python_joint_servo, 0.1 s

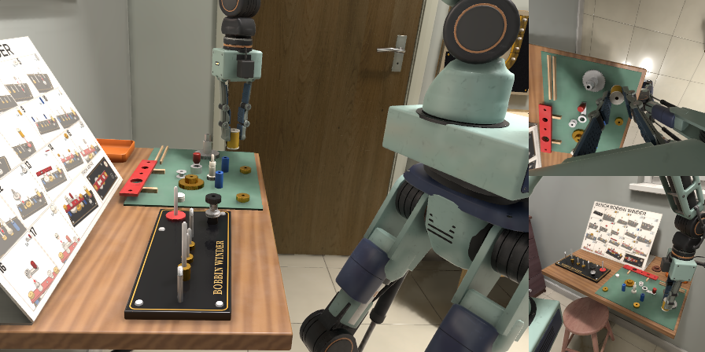R joints 56 35 -4 108 4 37 -156, 269 -408 871, 0 0 -100, -100 -6 0, 26. Torso joints 360. Base. Camera 689 492 1137, -46 -81 -35, -88 47 7
arm.servo_j([0.985, 0.612, -0.069, 1.884, 0.066, 0.649, -2.721])
arm.gripper.move(0.026)
torso.move(0.360)
base.move(0.000, 0.000, 0.000)

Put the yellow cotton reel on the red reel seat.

arm.servo_j([0.918, 0.534, -0.071, 1.911, 0.055, 0.702, -2.648])
arm.gripper.move(0.023)
